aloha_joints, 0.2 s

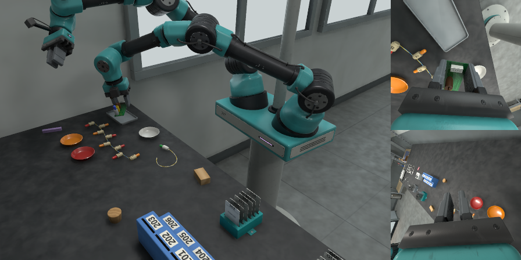R joints -2 45 48 33 62 -44, 831 -203 353, 41 73 -55, 63 -66 -41, 15. L joints -44 73 55 -6 74 -75, 599 -282 110, -19 -1 -98, -81 56 16, 39. Camera 995 898 693, -47 -72 -51, -84 54 0
[-0.762, 1.272, 0.951, -0.109, 1.297, -1.317, 0.41, -0.029, 0.793, 0.843, 0.583, 1.076, -0.769, 0.16]

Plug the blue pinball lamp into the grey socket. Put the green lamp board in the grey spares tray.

[-0.814, 1.336, 0.881, -0.162, 1.254, -0.970, 0.31, -0.029, 0.793, 0.844, 0.584, 1.075, -0.770, 0.16]
